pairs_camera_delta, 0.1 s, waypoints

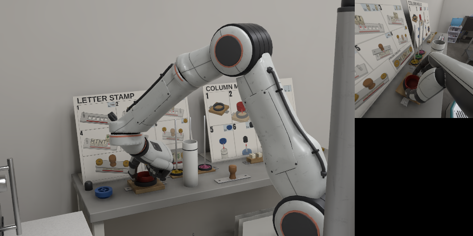R -105 185 1295, -28 70 66, 85 -14 51, 35, tips 21 28 177, 21 106 178, 9 63 94, -14 59 84, -31 57 76. Camera 515, -2 -97 -23

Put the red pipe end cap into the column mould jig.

position x=+1 y=-7 z=-4 grip=+4 thumb thumb_x=+0 thumb_y=-3 thumb_z=+0 index index_x=+0 index_y=+3 index_z=+0 middle middle_x=+0 middle_y=+0 middle_z=+1 ring ring_x=-1 ring_y=+0 ring_z=+0 little little_x=+1 little_y=+0 little_z=+0
